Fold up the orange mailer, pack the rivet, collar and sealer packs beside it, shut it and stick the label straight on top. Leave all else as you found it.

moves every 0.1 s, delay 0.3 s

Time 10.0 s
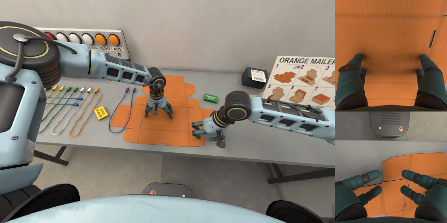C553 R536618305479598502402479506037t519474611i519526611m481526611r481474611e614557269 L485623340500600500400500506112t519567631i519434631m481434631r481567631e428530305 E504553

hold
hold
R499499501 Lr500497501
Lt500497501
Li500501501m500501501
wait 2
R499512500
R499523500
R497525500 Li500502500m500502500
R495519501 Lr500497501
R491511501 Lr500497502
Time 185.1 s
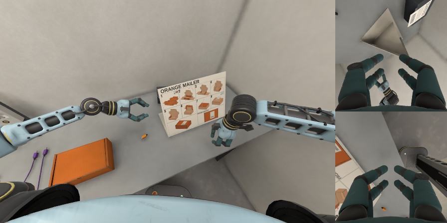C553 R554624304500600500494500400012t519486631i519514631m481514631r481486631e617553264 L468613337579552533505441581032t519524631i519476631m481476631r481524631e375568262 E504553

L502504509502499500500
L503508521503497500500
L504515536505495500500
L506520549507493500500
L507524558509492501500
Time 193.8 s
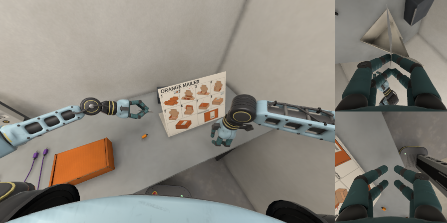C553 R554624304500600500494500400012t519486631i519514631m481514631r481486631e617553264 L467613337579552533505441581000t519506631i519493630m481496631r481508631e375568262 E504553

B480536537
B475544546
L497499497 B472550552
B470553556
B468554558
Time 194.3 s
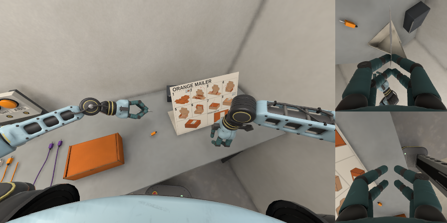C553 R553624304500600500494500400012t519486631i519514631m481514631r481486631e612553264 L466613336579552533505442581000t519506631i519493630m481496631r481508631e369567257 E504553

B469553557
B471550553
B474545548
B478539541
B484530531
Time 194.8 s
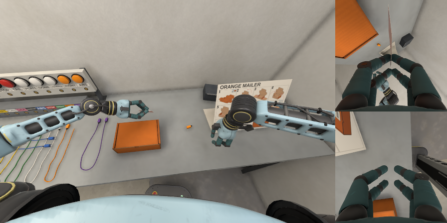C553 R554623304500600500494500400012t519486631i519514631m481514631r481486631e618553264 L468613337579552533505441581000t519506631i519493630m481496631r481508631e376568262 E504553

B490519520
B495509510
hold
hold
hold
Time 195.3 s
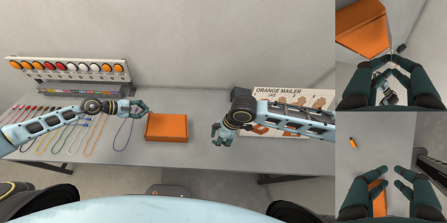C553 R555623305500600500494500400012t519486631i519514631m481514631r481486631e619553264 L469613337579551533505441581000t519506631i519493630m481496631r481508631e377568263 E504553

hold
hold
hold
hold
hold
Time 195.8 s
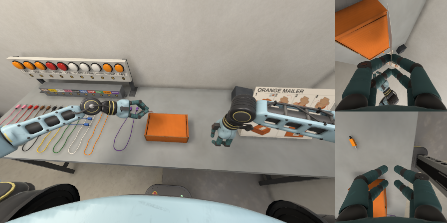C553 R554624304500600500494500400012t519486631i519514631m481514631r481486631e617553264 L467613337579552533505442581000t519506631i519493630m481496631r481508631e375568262 E504553

R498501505499507499500 L515500499
R494501510498513499500 L529500497
R491502515497519498500 L548500496500499500500
R490502518496522498500 L562500496
R490503519496523498500 L571500496t500494497i501507497m500509495r500490496
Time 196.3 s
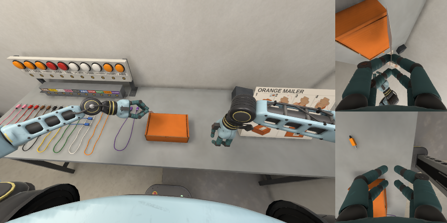C553 R553624306501600499488499401012t519486631i519514631m481514631r481486631e616553266 L471613337579552533505442581000t519506631i519493630m481496631r481508631e376569264 E504553

R490503519496524498500 L572500496501499500500t500493497i501509496m500511494r500488495
R489503519497524497500 L561504496t500492496i501511495m500513493r500487494
R489502519497523497500 L546508496501498500500t500491496i501513494m500515492r500485493
R488502519497523497500 L527512497t500490495i501515493m500517491r500483492
R488502519496523498500 L513513497t500489494i501517491m500518489r500482490
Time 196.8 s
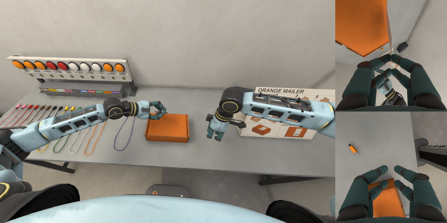C553 R549625312502600493460494409012t519486631i519514631m481514631r481486631e609554275 L495614336579552533505442581000t519506631i519493630m481496631r481508631e388581278 E504553

R488502519496524498500e482501518 L504513498t500491495i501514493m500516491r500485492
R489502519497524498500e482500517 L501511497t500495497i501508496m500510495r500490495
R489503519497523498500 L500512493t500496498i501506497m500508496r500492496
R490503519497523497500 L499514488501500500500i501506497
R490503519496523497500 L499516483
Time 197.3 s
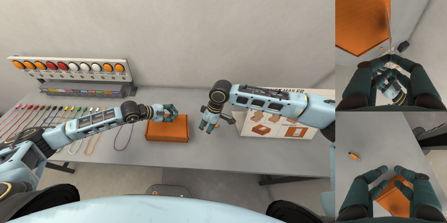C553 R544626321502599485429491430012t519486631i519514631m481514631r481486631e602555283 L504619335578552534504441581000t519506630i519494630m481496631r481507631e394586280 E504553

R490502519496523497500 L499518480502500500500i501506497
R489502519497524498500 L499518481
R489503519497524498500 L499518484
R489503518497524498500 L500518487
R490503519497523498500 L500518489
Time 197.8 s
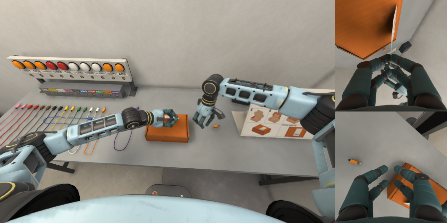C553 R541627329501598480412491454012t519486631i519514631m481514631r481486631e594557289 L504625330578552535503440580000t519506630i519493630m481496631r481508631e393590275 E504553

R490502519497523498500 L500517490
R490502518497523497500e478502511 L500514492
R490502517497521498500 L500509494e500500500
R492502515497519498500 Le500497502
R495501509498513499500
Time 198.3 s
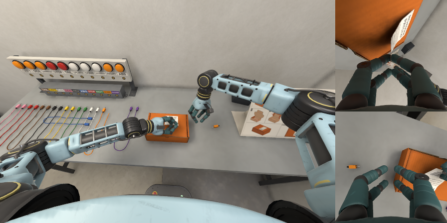C553 R536629338496597474401493489012t519486631i519514631m481514631r481486631e586559294 L504633325578551535503440580000t519506630i519493630m481496631r481508631e393593271 E504553

R498501504 L500500499
hold
hold
hold
R488501500
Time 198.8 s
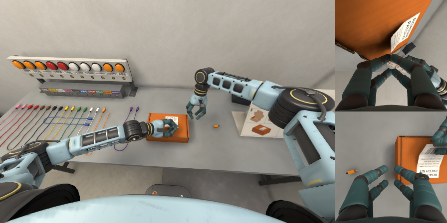C553 R534630342493596472400495507012t519486631i519514631m481514631r481486631e581559296 L504634325578551535503440580000t519506630i519493630m481496631r481508631e393593272 E504553

R476503501
R461506502500500499500
R451508502
R444509502
R443510502501499499500
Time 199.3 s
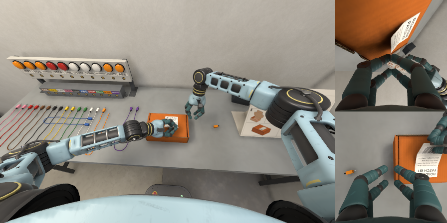C553 R529630342493596472400495507012t519486631i519514631m481514631r481486631e576561298 L504634325578551535503440580000t519506630i519493630m481496631r481508631e393593272 E504553

R452514501
R465518499
R480520498
R491519498
hold
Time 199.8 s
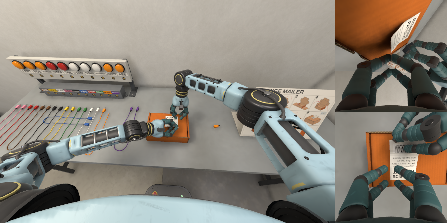C553 R508635343495596472400497506012t519486631i519514631m481514631r481486631e556565300 L504634325578551535503440580000t519506630i519493630m481496631r481508631e393593272 E504553

R500506498
Li501507497
Rr500499501 Li501507497
Li501507497
Li501507497
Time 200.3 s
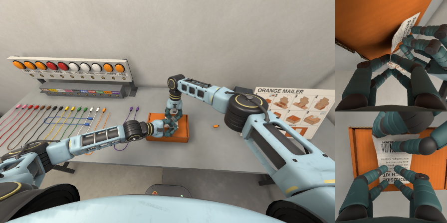C553 R505640344495596473400497506012t519486631i519514631m481514631r481486630e552568300 L504634325578551536503440580000t519506630i519493630m481496631r481508631e393593272 E504553

Lt500498499i501503499m500504498r500496498
Lt500499500i500499500m500499500r500499500
Rr500499502 Lt500502500i500498500m500498500r500502500
Lt500504500i500496500m500496500r500504500
Lt500512500i500489500m500488500r500510500
Lt500514500i500482500m500484500r500512500
